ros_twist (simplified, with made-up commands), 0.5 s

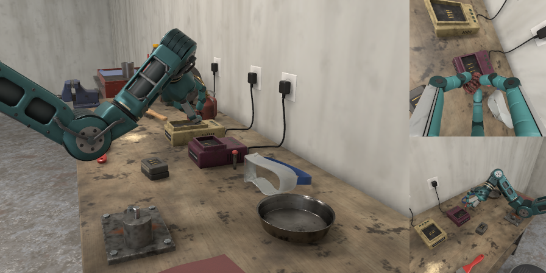R 622 239 168, 57 39 -72, 66 -74 12, 24, tips 0 -23 152, 11 6 148, -22 13 152. Camera 323 -667 393, 32 90 -30, 94 -34 -1

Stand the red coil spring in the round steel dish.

twist: {linear: {x: 0.064, y: -0.130, z: 0.016}, angular: {x: 0.19, y: 0.37, z: -0.57}}
gripper: {position: 0.009}
thumb: {thumb_x: 0.000, thumb_y: 0.000, thumb_z: 0.000}
index: {index_x: 0.000, index_y: 0.000, index_z: 0.000}
middle: {middle_x: 0.000, middle_y: 0.000, middle_z: 0.000}
